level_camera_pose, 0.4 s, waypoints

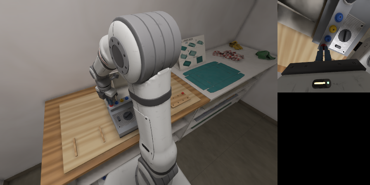R -170 504 443, 4 100 4, 86 -2 -51, 5. Base. Camera 660, 0 69 73, 100 0 0
R458626361504600504586498449005 B500500500

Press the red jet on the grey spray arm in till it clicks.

R458633361511599508586494449008
